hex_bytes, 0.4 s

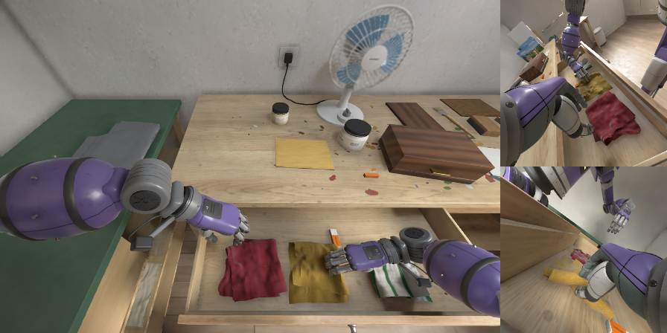R 256 623 135, -50 86 -6, -86 -50 -9, 22, tips 15 28 124, 21 65 125, 4 65 125, -13 65 121. L -59 444 162, 0 100 0, -100 0 0, 36, tips 15 -21 124, 21 -72 125, 4 -73 125, -13 -73 122. Base. Head 0 49. Camera 652, 0 75 66, 100 0 0

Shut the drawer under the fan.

7FD75476D8847F37F6AA07FB7C380180183B8017FF83E8028008378018008008008008008009F3800800800800800800800800800800800800800800800800800
